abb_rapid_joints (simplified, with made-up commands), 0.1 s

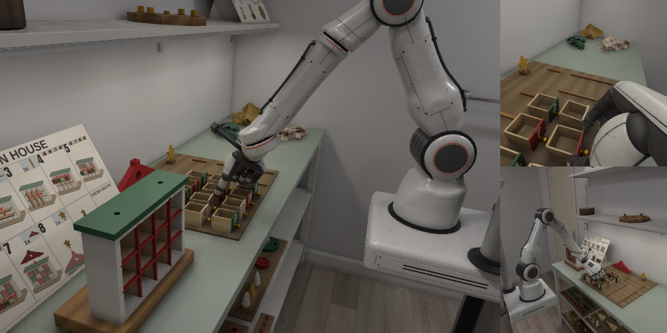R joints -12 23 125 -89 50 161, 618 -40 920, 46 1 -89, 2 -100 0, 25, tips 21 33 176, 22 97 178, 9 61 100, -14 57 89, -30 56 80. Torso joints 568. Base. Camera 232 948 1427, 27 -88 -38, -94 -32 7
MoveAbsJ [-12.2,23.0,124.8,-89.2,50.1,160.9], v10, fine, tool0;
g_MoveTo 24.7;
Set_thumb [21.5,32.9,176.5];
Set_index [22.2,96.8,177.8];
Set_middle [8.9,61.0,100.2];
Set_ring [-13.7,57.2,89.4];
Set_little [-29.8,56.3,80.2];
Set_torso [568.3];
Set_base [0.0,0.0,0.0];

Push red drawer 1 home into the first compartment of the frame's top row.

MoveAbsJ [-12.2,20.7,124.9,-87.1,50.8,157.5], v100, fine, tool0;
g_MoveTo 10.1;
Set_thumb [22.6,48.5,173.5];
Set_index [23.9,82.7,174.7];
Set_middle [8.9,61.0,96.2];
Set_ring [-13.8,57.3,86.2];
Set_little [-28.9,57.3,77.2];
